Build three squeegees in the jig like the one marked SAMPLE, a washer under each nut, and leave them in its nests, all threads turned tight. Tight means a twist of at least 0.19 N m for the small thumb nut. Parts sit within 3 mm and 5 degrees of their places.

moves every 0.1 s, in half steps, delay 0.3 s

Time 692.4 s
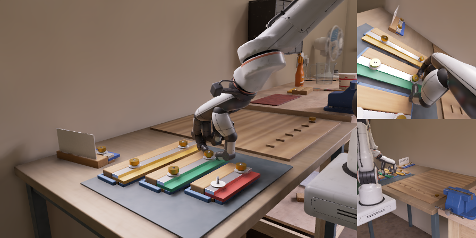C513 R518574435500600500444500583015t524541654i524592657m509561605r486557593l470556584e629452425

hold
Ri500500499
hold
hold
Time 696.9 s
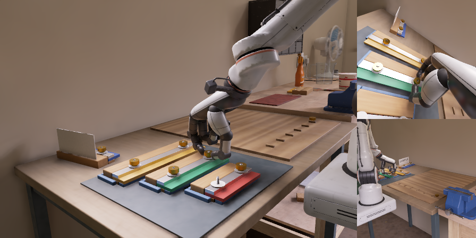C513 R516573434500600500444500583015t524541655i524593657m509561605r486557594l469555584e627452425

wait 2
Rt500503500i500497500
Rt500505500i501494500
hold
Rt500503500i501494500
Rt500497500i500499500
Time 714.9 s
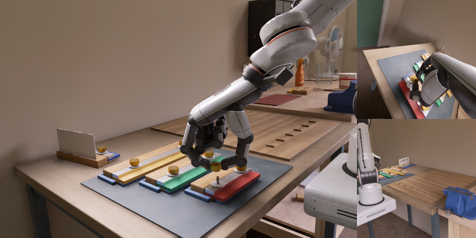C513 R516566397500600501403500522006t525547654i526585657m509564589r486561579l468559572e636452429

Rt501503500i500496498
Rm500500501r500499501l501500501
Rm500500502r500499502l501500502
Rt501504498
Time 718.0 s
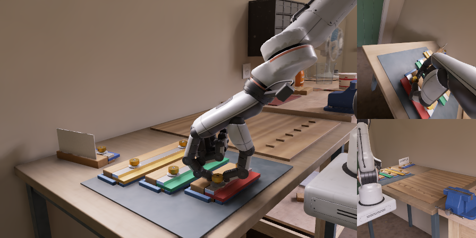C513 R517572397500600500403500523006t526546655i525584657m509563592r486560583l469558575e633452428

R504504496t500502499i500498499l501500500
R502504490502500498500t501500500i500499500r500500501l500499501
R501504488t501499500i500501500
Rt501498500i500501500
R502502492t501498500i500502500
Rt501498500i500502500
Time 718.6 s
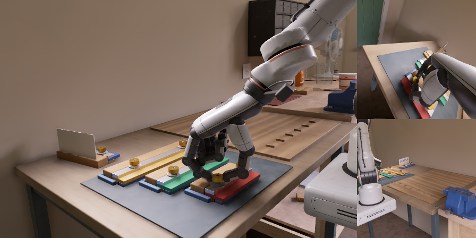C513 R516572397501600501403500523009t524544655i525586657m509563592r486560583l469558575e632452427

R504502496t501498499i500503499
Ri500502499
Rt499507500i500495500m500499514r500497511l501498510
Ri500495500
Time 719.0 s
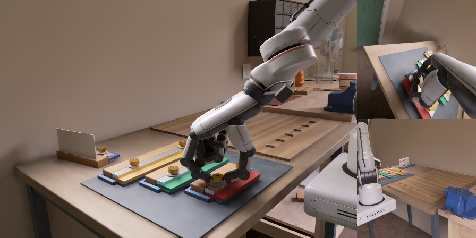C513 R516572396501600501403500523013t525542655i525588657m509563592r486560583l469558575e632452427

Rt499502500i501495500
Rt500501499i500498499m499501502l500500501
Rt500503498i501496498m500500497r500500498l500500498
Rt501507498i501494497m500499495r500500496l501501496
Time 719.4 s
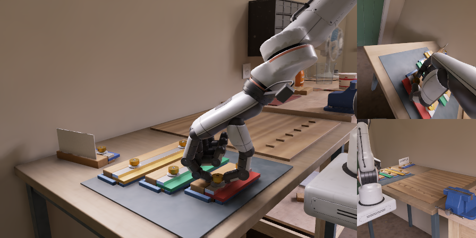C513 R516572396501600501403500523009t525544655i525587657m509561605r486557593l470555585e632452427

Rt500507498m500500495r500500496
Ri501494497m500500495r500500496l501501496
Rm500500495r500500496l501501497
Rm500500496r500501496l501501497
Rm500500496r500501496l500501497
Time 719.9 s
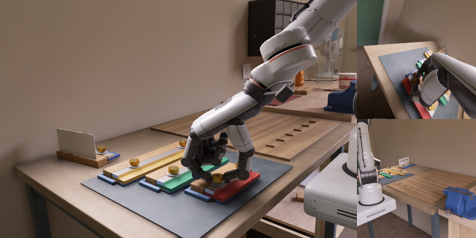C513 R516572396501600501403500523008t525544655i525586657m509561601r486557590l470556581e632452427

Rm500500496r500501496l500501497
Rm500500496r499501496l500501497
hold
Rm500501497r499501497l500501497
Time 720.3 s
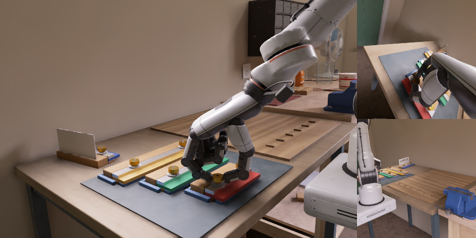C513 R516572396501600501403500523008t525545655i525586657m509562594r486558585l470558577e632452427

hold
Rt501507498m500502498r500502498
hold
hold
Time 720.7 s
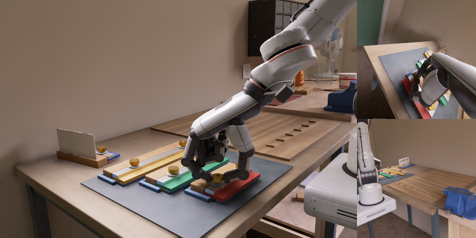C513 R516572396501600501403500523008t525545655i525586657m509562590r486559581l469559573e632452427

hold
Rt500503499i500497499m500500502r500499501l500500501
Rt500496500i500504500m500499503r500499503l500499502
Rt499495500i502505500m500499504r500499504l501499503
Rt494497500i506503500m500500504l501499503
Rt489501500i511499500m500500503r500500503
Rt486505500i513495500m500500503l500500502
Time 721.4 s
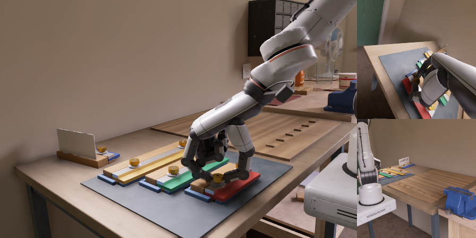C513 R516572396501600501403500523012t525543655i525588657m509563591r486559582l469559574e632452427

Rt489506500i509494500r500500502
Rt496507499i503493499m500500502l501500502
Rt503508499i497492498r500499502
Rt506509498i495491497m500500501
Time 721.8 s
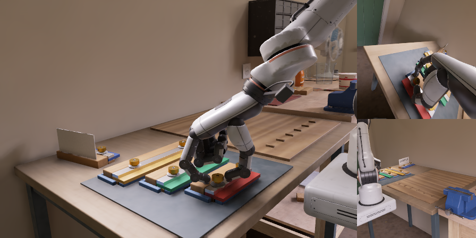C513 R516572396501600501403500523010t512544655i539587657m509563595r486559585l469558577e632452427

Rt507506499m500500501
Ri496495498
Rt507504498i495496497r500500501l500500501
Rt508504498i494496497m500500501
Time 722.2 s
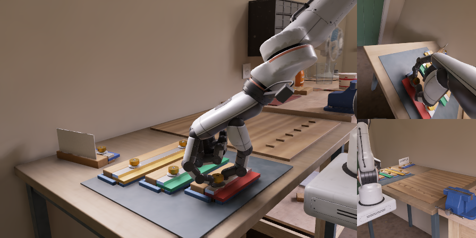C513 R516572396501600501403500523000t511550655i539581656m509563597r486558587l470558578e632452427

Rt509504498i494496497
Rt510505497i494496497
Rt510505497i495495497
Rt509506497i496494497
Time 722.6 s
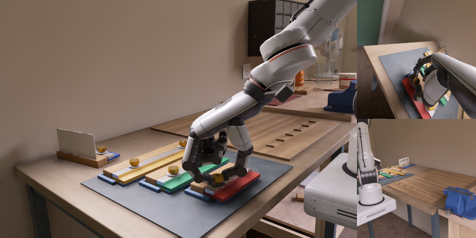C513 R516572396501600501403500523004t514548655i534583657m509563598r486558588l469558579e632452427

Ri497494497
Rt502499500i497502500
Rt501496500i499505500
Rt501495500i500505500
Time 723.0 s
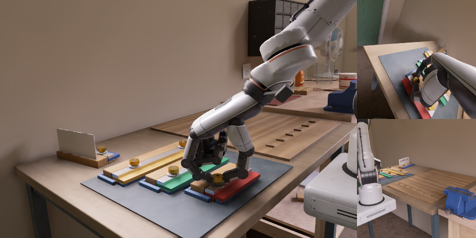C513 R516572396501600501403501523007t523546655i527585657m509563598r486558588l469558579e632452427

Rt497496500i503503500
Rt491500500i509500500
Rt486504500i513496500
Rt487506500i512494500
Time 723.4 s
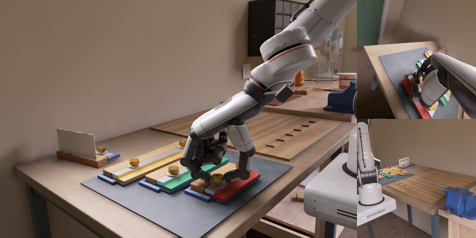C513 R516572396501600501403500523014t525541655i526590657m509563598r486558588l469558579e632452427

Rt494506499i506494499
Rt501508499i499493499
Rt506509498i495491497
Rt507507499i495493498
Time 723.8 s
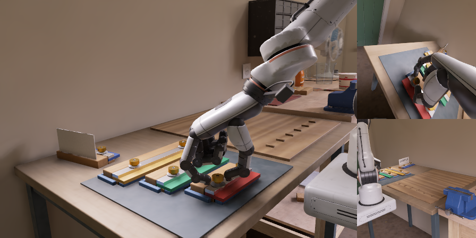C513 R516572396501600501403500523008t509545655i540585657m509563598r486558588l469558579e632452427

Ri496495498
Rt506504499i496496498
Rt507504498i495496497
Rt508504497i494496497
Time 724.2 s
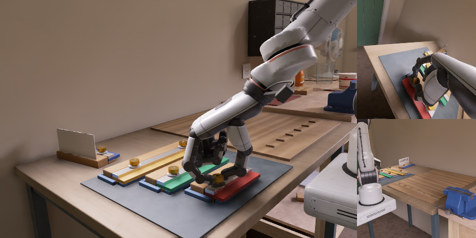C513 R516572396501600501403500523000t512550655i538581656m509563598r486558588l469558579e632452427

Rt509504497i494496497
Rt509505497i494496497
Rt509506497
Rt508506497i497495497
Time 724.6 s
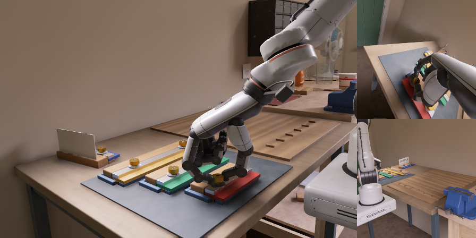C513 R516572396501600501403500523004t516547655i533583657m509563598r486558588l469558579e632452427

Rt503499500i497501500
Rt502497500i498503500
Rt501495500i499506500
Rt499496500i502504500
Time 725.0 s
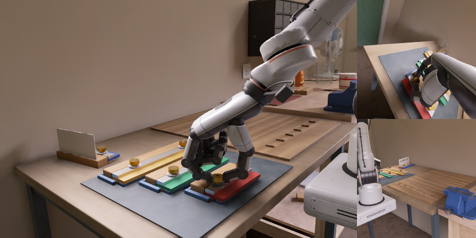C513 R516572396501600501403501523007t524546655i527585656m509563598r486558588l469558579e632452427

Rt493498500i507502500
Rt488502500i512497500
Rt486505500i513495500
Rt491507500i508494500
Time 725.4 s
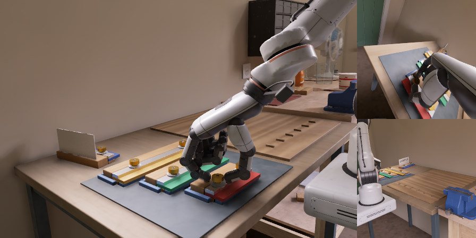C513 R516572396501600501403500523015t524541655i527590657m509563598r486558588l469558579e632452427

Rt498507499i502493499
Rt504509499i496492498
Rt506509498i495491497
Rt506505499i496495498
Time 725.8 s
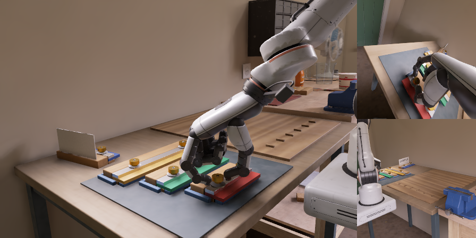C513 R516572396501600501403500523008t509545655i540586657m509563598r486558588l469558579e632452427

Rt506504499i496496498
Rt507504498i495496498
Rt508504498i495497498
Rt509504497i495497497
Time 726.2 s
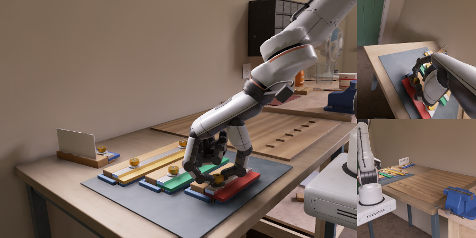C513 R516572396501600501403500523000t512550655i538580656m509563598r486558588l469558579e632452427

Rt509504497i494496497
Rt509505497i495496497
Rt508506497i495495497
Rt507507497
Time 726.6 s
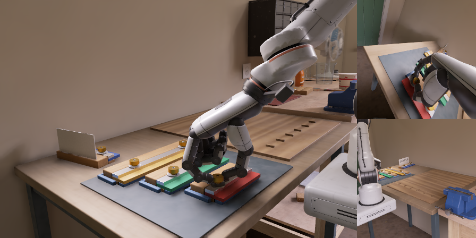C513 R516572396501600501403500523005t517547655i532583656m509563598r486558588l469558579e632452427

Rt503498500i498502500
Rt501495500i500505500
Rt500495500i501506500
Rt496497500i505503500
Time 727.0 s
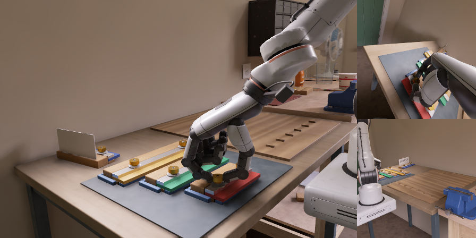C513 R516572396501600501403500523007t524545655i525585656m509563598r486558588l469558579e632452427

Rt490501500i510499500
Rt486504500i513495500
Rt488506500i511494500
Rt495507500i504494500
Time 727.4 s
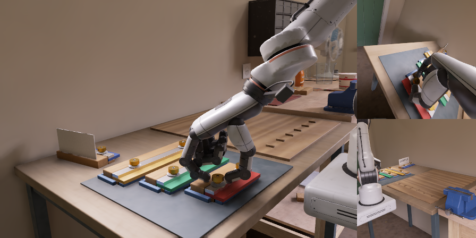C513 R516572396501600501403500523015t522540655i529590656m509563598r486558588l469558579e632452427

Rt502508499i498493499
Rt506509498i495491497
Rt506506499i495493498
Rt506505499i496496498
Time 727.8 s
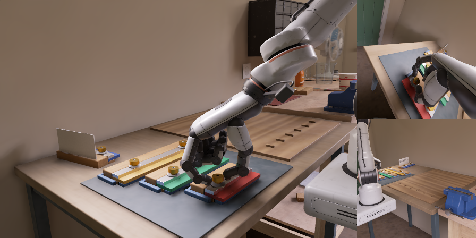C513 R516572396501600501403500523004t509547655i541583656m509563598r486558588l469558579e632452427

Rt506504498
Rt507504498i495497498
Rt509503497i495497497
Rt510504497i494497497
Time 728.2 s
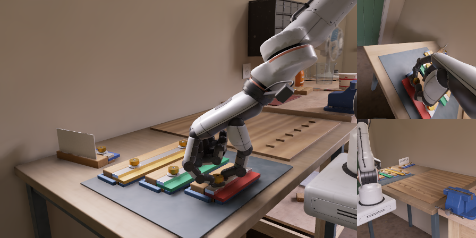C513 R516572396501600501403500523000t512550655i537581656m509563598r486558588l469558579e632452427

Rt510505497i495496497
Rt509506497i495495497
Ri496495497
Rt504499500i497501500
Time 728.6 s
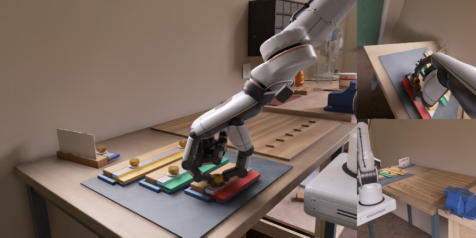C513 R516572396501600501403500523006t518547655i531584656m509563598r486558588l469558579e632452427

Rt502496500i499504500
Rt501495500i500505500
Rt498497500i503504500
Rt492499500i508501500
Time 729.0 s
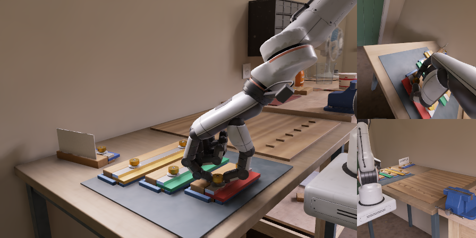C513 R516572396501600500403500523009t524544655i525586656m509563598r486558588l469558579e632452427

Rt487503500i512497500
Rt486506500i512495500
Rt492507500i507494500
Rt499508499i500493499
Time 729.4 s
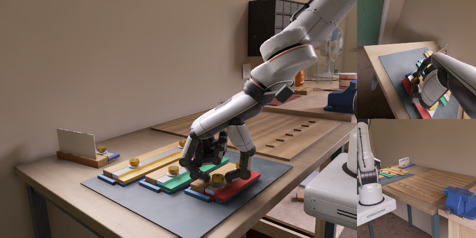C513 R516572396501600501403500523014t519541655i531590656m509563598r486558588l469558579e632452427

Rt505509498i496491498
Rt506509498i495492498
Rt506505499i496495498
Rt507504499i496496498
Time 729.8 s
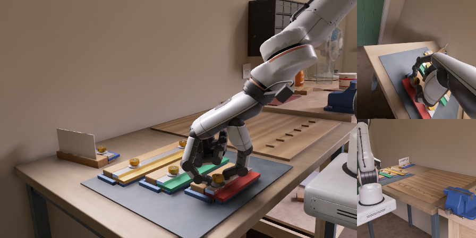C513 R516572396501600501403500523002t510549655i539582656m509563598r486558588l469558579e632452427

Rt508503498i496496497
Rt509503497i495497497
Rt509504497i494497497
Rt510504497i494496497
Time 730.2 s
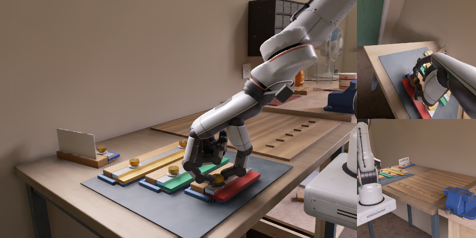C513 R516572396501600501403500523001t513550655i536581657m509563598r486558588l469558579e632452427

Rt509505497i495495497
Rt509506497i496495497
hold
Rt503498500i498503500
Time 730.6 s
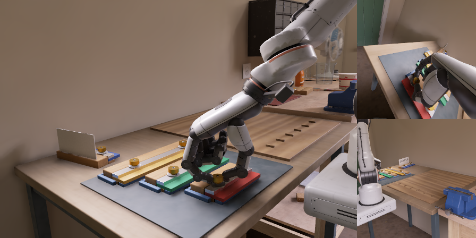C513 R516572396501600501403500523006t519546655i530584656m509563598r486558588l469558579e632452427

Rt501495500i499506500
Rt500496500i501505500
Rt495498500i506502500
R504504498t489502500i511498500
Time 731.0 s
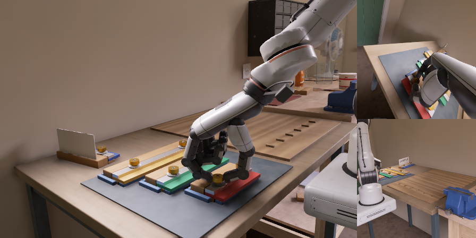C513 R516572396501600500403500523010t524544655i525586656m509563598r486558588l469558579e632452427

Rt486505500i513495500
Rt489506500i509494500
Rt496507500i503494500
Rt503508499i497492499
